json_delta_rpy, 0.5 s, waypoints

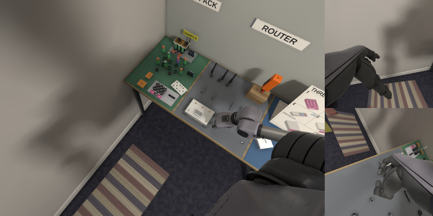R 147 -435 51, -15 -26 -96, 73 62 -28, 7, tips 15 31 108, 22 62 110, 5 43 74, -11 40 66, -27 38 59. L 195 293 218, 22 -20 -96, -89 -45 -11, 96, tips 15 12 123, 26 -105 124, 5 -106 125, -16 -106 122, -40 -102 103. Base. Camera 202 -37 909, 27 -24 -93, -66 -75 0

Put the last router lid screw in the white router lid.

{"right": {"position": {"x": -87.5, "y": -25.0, "z": -14.7}, "rotation": {"roll": 19.4, "pitch": 4.5, "yaw": 27.6}, "index": {"index_x": -0.2, "index_y": -0.4, "index_z": -0.1}, "middle": {"middle_x": 0.0, "middle_y": 0.0, "middle_z": -0.5}, "ring": {"ring_x": 0.0, "ring_y": 0.0, "ring_z": 0.1}, "little": {"little_x": 0.0, "little_y": 0.0, "little_z": 0.1}}, "left": {"position": {"x": 0.1, "y": 0.1, "z": 0.0}, "rotation": {"roll": 0.1, "pitch": 0.0, "yaw": 0.0}}, "base": {"forward": 0.2, "left": 0.0, "turn_left": 0.0}}
